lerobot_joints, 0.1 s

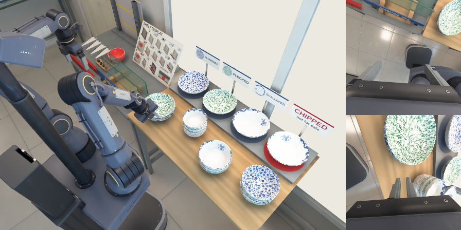R joints -79 48 -54 125 -2 17 -37, 400 -69 138, 42 -15 -89, 85 -29 45, 13. L joints -5 -7 -3 96 -20 92 2, 329 309 382, 0 0 -100, 0 -100 0, 110. Torso joints 532. Base. Camera -150 -604 1084, 50 38 -78, 56 -83 -5
{"right_j1.pos": -79.0, "right_j2.pos": 48.2, "right_j3.pos": -54.4, "right_j4.pos": 125.1, "right_j5.pos": -1.5, "right_j6.pos": 17.4, "right_j7.pos": -36.8, "right_grip.pos": 12, "left_j1.pos": -5.3, "left_j2.pos": -7.3, "left_j3.pos": -2.6, "left_j4.pos": 96.4, "left_j5.pos": -20.4, "left_j6.pos": 91.9, "left_j7.pos": 2.3, "left_grip.pos": 100, "t1.pos": 531.8, "forward.pos": 0.0, "left.pos": 0.0, "turn_left.pos": 0.0}

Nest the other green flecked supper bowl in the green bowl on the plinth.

{"right_j1.pos": -82.8, "right_j2.pos": 51.7, "right_j3.pos": -50.4, "right_j4.pos": 120.6, "right_j5.pos": 1.0, "right_j6.pos": 21.8, "right_j7.pos": -32.7, "right_grip.pos": 12, "left_j1.pos": -5.3, "left_j2.pos": -7.3, "left_j3.pos": -2.6, "left_j4.pos": 96.4, "left_j5.pos": -20.3, "left_j6.pos": 91.9, "left_j7.pos": 2.3, "left_grip.pos": 100, "t1.pos": 531.8, "forward.pos": 0.0, "left.pos": 0.1, "turn_left.pos": 0.0}
